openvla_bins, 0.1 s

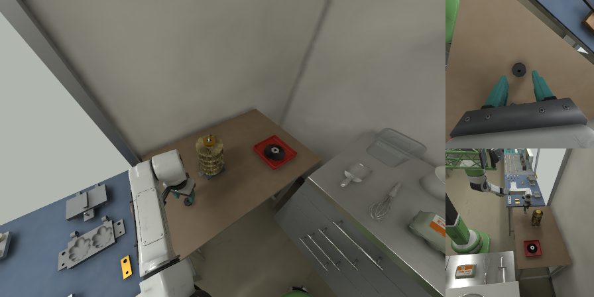R -150 190 594, 0 64 77, -97 -19 16, 50. Base. Head -31 50. Camera 648, 0 -64 -77

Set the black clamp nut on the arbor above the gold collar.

129 131 132 128 128 128 136 128 128 128 128 128
